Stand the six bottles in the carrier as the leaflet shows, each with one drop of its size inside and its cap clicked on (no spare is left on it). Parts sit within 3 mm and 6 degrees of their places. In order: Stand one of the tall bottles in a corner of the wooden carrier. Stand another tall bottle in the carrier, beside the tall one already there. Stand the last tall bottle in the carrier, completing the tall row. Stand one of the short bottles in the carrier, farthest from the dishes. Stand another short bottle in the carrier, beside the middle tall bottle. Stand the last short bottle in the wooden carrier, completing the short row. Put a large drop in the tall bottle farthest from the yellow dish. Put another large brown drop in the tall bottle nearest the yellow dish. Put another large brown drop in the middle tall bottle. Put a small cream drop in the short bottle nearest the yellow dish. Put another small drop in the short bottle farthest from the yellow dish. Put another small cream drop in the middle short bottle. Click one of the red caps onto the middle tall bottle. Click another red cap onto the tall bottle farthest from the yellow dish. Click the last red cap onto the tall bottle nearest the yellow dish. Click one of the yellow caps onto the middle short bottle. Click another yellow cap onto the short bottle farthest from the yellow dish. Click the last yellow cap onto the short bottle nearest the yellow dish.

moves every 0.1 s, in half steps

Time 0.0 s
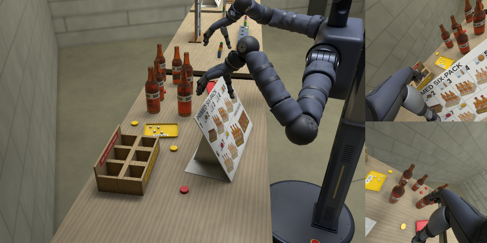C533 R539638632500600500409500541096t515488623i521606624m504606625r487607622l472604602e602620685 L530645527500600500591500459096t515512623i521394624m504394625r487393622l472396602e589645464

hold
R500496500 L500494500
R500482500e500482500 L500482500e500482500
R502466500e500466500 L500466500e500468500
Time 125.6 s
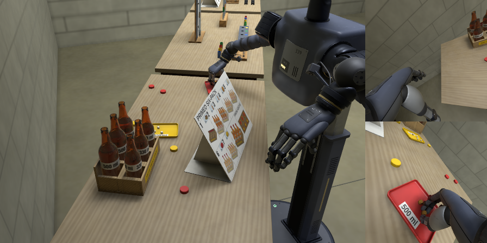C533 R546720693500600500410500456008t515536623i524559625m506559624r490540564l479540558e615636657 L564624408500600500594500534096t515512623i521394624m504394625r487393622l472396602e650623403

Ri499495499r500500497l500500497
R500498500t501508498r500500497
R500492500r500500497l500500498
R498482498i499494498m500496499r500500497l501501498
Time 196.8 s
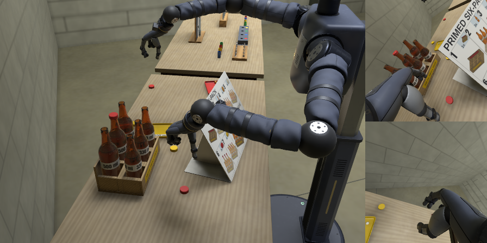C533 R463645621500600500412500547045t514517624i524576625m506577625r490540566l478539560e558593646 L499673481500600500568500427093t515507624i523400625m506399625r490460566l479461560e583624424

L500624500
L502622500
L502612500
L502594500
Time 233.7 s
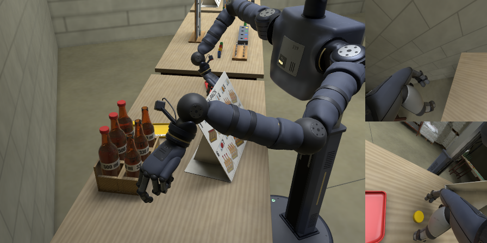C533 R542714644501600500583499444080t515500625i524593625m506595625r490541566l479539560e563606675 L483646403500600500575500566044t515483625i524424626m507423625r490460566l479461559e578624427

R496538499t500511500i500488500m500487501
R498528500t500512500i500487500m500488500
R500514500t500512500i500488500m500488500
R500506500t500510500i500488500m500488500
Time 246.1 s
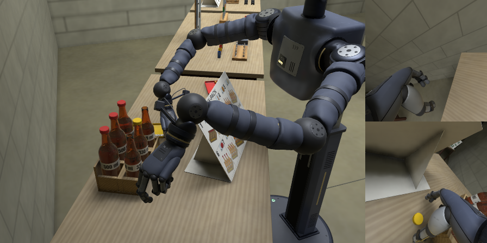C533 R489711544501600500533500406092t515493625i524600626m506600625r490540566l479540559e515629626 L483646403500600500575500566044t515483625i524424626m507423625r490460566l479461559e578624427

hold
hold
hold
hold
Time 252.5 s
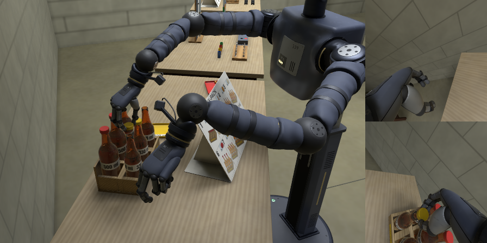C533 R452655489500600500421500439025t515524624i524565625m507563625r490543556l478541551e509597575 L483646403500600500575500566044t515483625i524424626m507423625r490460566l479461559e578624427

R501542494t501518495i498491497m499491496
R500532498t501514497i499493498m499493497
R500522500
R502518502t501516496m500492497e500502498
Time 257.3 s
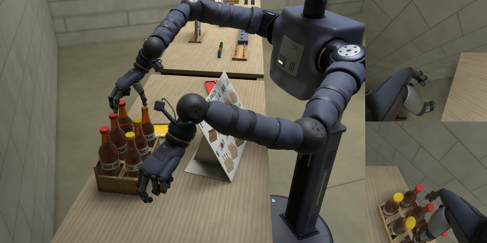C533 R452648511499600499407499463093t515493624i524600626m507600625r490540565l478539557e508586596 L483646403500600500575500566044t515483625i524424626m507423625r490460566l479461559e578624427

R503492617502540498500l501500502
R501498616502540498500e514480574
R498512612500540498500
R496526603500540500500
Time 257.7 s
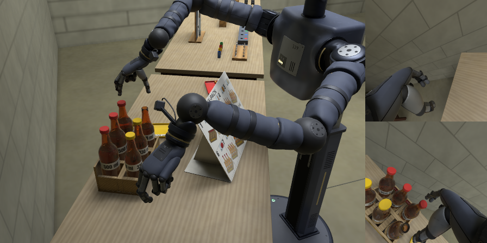C533 R452648540500600499400500497093t515493624i524600626m506600625r490540566l479539559e511582614 L483646403500600500575500566044t515483625i524424626m507423625r490460566l479461559e578624427

R491548594502540498500
R485568583502540498500e500524520
R483584574502542500500e496532509
R482590568500542500500e493538503
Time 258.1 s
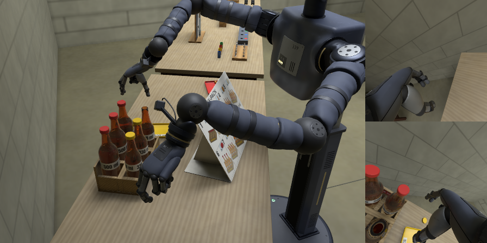C533 R450662559499600500404500529093t515493624i524600626m506600625r490540566l479539559e511588620 L483646403500600500575500566044t515483625i524424626m507423625r490460566l479461559e578624427

R480594567500540500500
R480592569502540500500
R482592570502540500500
R482594568500540500500e494552489
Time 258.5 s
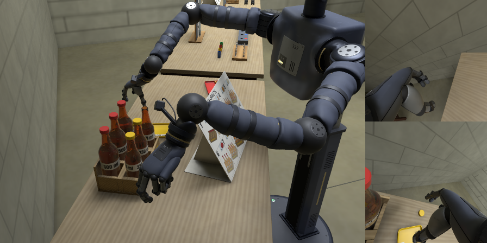C533 R445683575500600500418500557093t515493624i524600626m506600625r490540566l479539559e509599619 L483646403500600500575500566044t515483625i524424626m507423625r490460566l479461559e578624427

R482594568500540500500e495554483
R480590567500540500500e496556479
R484582560500536500500
R487570553502530500500
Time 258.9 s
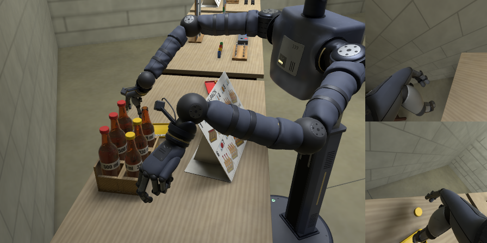C533 R441703589500600500438500579093t515493624i524600626m506600625r490540566l479539559e508612615 L483646403500600500575500566044t515483625i524424626m507423625r490460566l479461559e578624427

R491548537502520500500
R494528521500512502500
R498512508500506502500
hold
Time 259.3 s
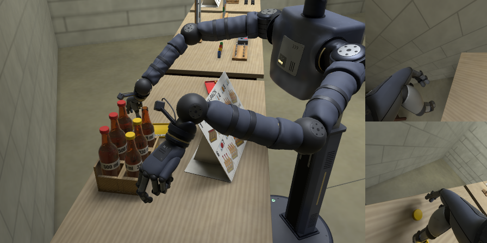C533 R440711595500600500448500585093t515493624i524600626m506600625r490540566l479539559e509618612 L483646403500600500575500566044t515483625i524424626m507423625r490460566l479461559e578624427

hold
hold
hold
R498514502t500503500i500499500m500498500
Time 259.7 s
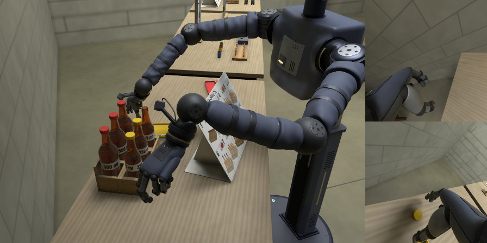C533 R440710595500600500447500585093t515493624i524600626m506600625r490540566l479539559e509618612 L483646403500600500575500566044t515483625i524424626m507423625r490460566l479461559e578624427

R497530504t500512500i500491500m500489500
R497538504t500513500i500489500m500487500
R498538502t500512500i500490499m500488500
R500530502t500513500i500490499m500488500
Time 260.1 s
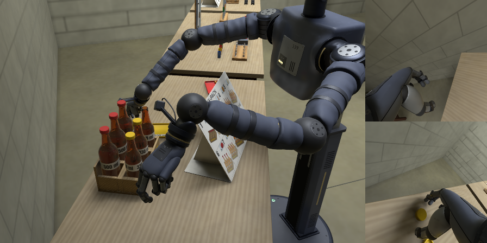C533 R439717596500600500447500585070t515505624i524590626m506589625r490540566l479539559e509624609 L483646403500600500575500566044t515483625i524424626m507423625r490460566l479461559e578624427

R500516500t500513500i500488500m500488500
R500506500t500511500i500487500m500488500
Rt500509500i500488500m500488500
Rt500509500i500488500m500489500
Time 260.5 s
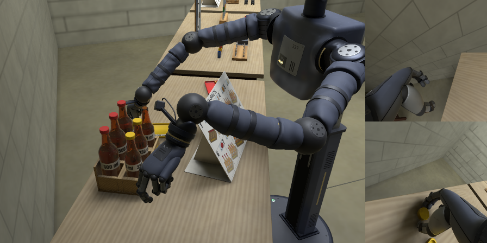C533 R439720596500600500447500585037t515521624i524573625m506572625r490540566l479539559e510626608 L483646403500600500575500566044t515483625i524424626m507423625r490460566l479461559e578624427

Rt500509500i500496500m500495500
Rt500503500i500495500m500496500
Rt501504499i499498500m500497499
Rt501515496i499492498m500491497r500501498l500500498
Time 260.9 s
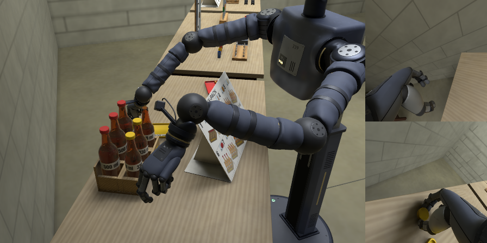C533 R439720596500600500447500585029t515524625i524567626m506567626r490540566l479539559e510626608 L483646403500600500575500566044t515483625i524424626m507423625r490460566l479461559e578624427

Rt502526491i498489496m500488494r500500497
Rt502527491i498488496m500487494r500500497l501500497
Rt502528490i498487496m499485494r500500497
Rt502527491r500500497l501500498
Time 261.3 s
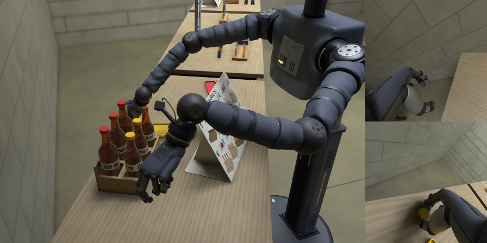C533 R439720596500600500447500585025t515526624i523566625m506566625r490540562l479540556e510626608 L483646403500600500575500566044t515483625i524424626m507423625r490460566l479461559e578624427

Rt501520494i499490497m500488496r500500497l500500498
R500494500t501519495i499491498r500500497l500500498
R500484498l500500498
R504466491500494500500m499489496r500501497l500501498e493466515
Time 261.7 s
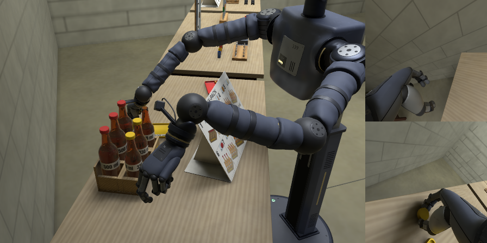C533 R439719596500600500447500585026t515525624i524566625m507566625r491540559l479540554e510625609 L483646403500600500575500566044t515483625i524424626m507423625r490460566l479461559e578624427

R508450481500486500500
R513432468500476500500
R518418453500468500500r499501499l500501499
R522412443500462500500e503432535
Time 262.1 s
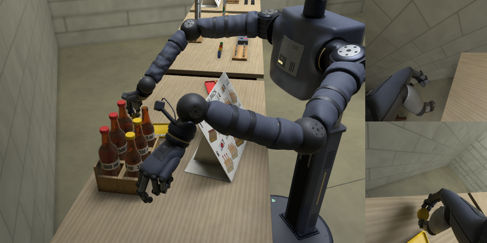C533 R442704588499600500433499575026t515525624i524565625m506566625r490541557l479541552e509612616 L483646403500600500575500566044t515483625i524424626m507423625r490460566l479461559e578624427

R524410440500456498500t501523493i499490497m500488496r499501499l500501499e502432529
R525410438500454498500t502525492i499489497m500487495r500502499e505438524
R525410436500456500500e508448522
R523412435498456500500t502524492e510450520
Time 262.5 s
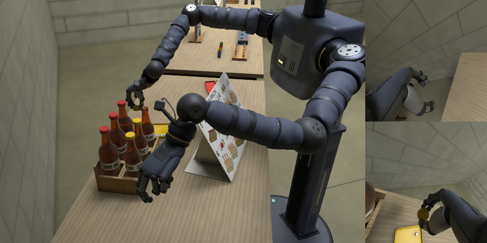C533 R447684574499600501412499548025t515526624i525565625m506566625r490543556l478542551e510599622 L483646403500600500575500566044t515483625i524424626m507423625r490460566l479461559e578624427

R525414436498456498500t502523493i498490497e509454514
R526416432500456498500e509458508
R527420426500454500500e506460499
R530428420500454500500e504462491
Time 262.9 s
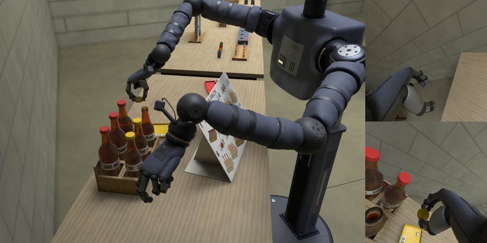C533 R453666559499600500401499515025t515526624i524565625m506566625r490543556l478542551e512589623 L483646403500600500575500566044t515483625i524424626m507423625r490460566l479461559e578624427

R533436415500456500500t502522493m500488495e502466482
R531448418498460498500
R527456428498466498500
R519468447500474500500
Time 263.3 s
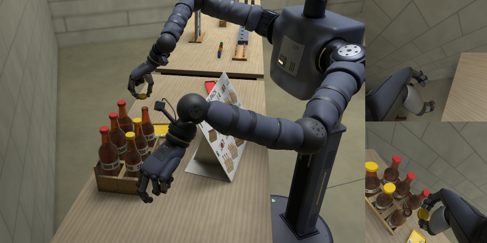C533 R460653541500600500401500484025t515526624i524565625m506566625r490543556l478542551e512583619 L483646403500600500575500566044t515483625i524424626m507423625r490460566l479461559e578624427

R511482466500484500500
R505494485498492500500
hold
hold
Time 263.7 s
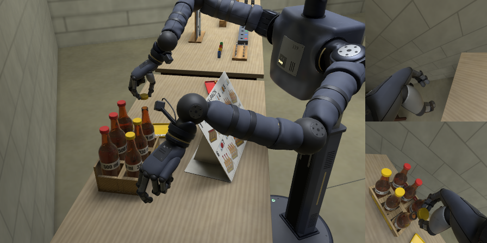C533 R461651537500600500403500476025t515526624i524565625m506566625r490543556l478542551e511583617 L483646403500600500575500566044t515483625i524424626m507423625r490460566l479461559e578624427

hold
hold
hold
R500498500
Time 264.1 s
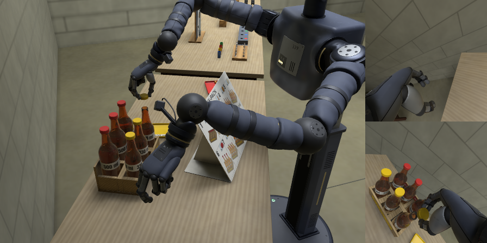C533 R461651537500600500403500476025t515526624i524565625m506566625r490543556l478542551e511583617 L483646403500600500575500566044t515483625i524424626m507423625r490460566l479461559e578624427

R500500500
R500510498
R501524494
R502536492e495508487
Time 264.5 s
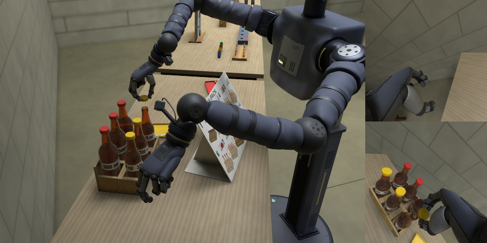C533 R461653536500600500403500476025t515526624i524565625m506566625r490543556l478542551e511584616 L483646403500600500575500566044t515483625i524424626m507423625r490460566l479461559e578624427

R502542490
R501536494
R500526498
R500520500
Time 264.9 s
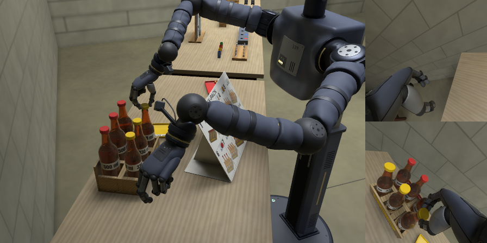C533 R461661535500600500403500476025t515526624i524565625m506566625r490543556l478542551e510587614 L483646403500600500575500566044t515483625i524424626m507423625r490460566l479461559e578624427

R502520500
R500516500
R500516500
R500516500t503525492i498489497m500487495
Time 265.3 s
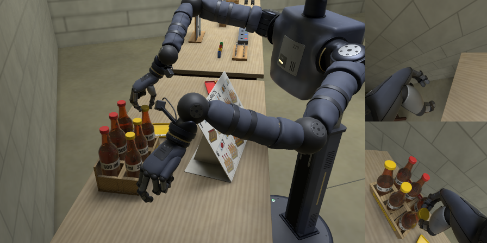C533 R461663535499600500403499476025t515525624i524565625m506565625r490543556l478542551e509588613 L484645403500600500575500566044t515483625i524424626m507423625r490460566l479461559e578624427

Rt503527491i498488497m500486495
R500506502t504528490i498488496
R502498502t504528491
R502494500t503527491i498489496
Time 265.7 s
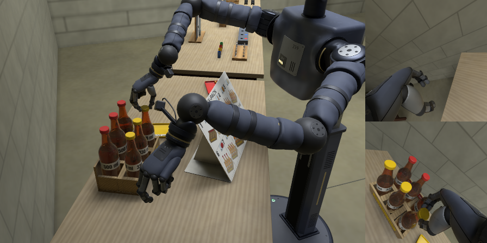C533 R461663535500600500403499476025t515526624i524565625m507566625r490543556l478542551e509588614 L483646403500600500575500566044t515483625i524424626m507423625r490460566l479461559e578624427

R500492500t502524493i498490497m499487495
R500492500t502517495i498493498m499490496
R502492500t502518495
Rt502519495i498492498m499489496
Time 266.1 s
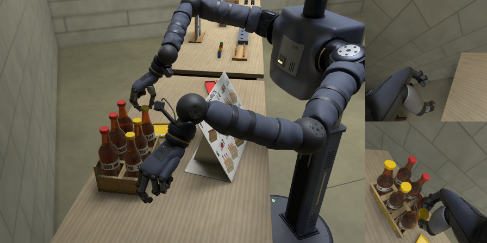C533 R461663535500600500403500476026t516525624i524565625m506566625r490543556l478542551e509588614 L483646403500600500575500566044t515483625i524424626m507423625r490460566l479461559e578624427

Rt501522493i498490497m499488495
Rt501524493i499489497m500487495
R504492501t501525492i499488496
R511490506m500486494
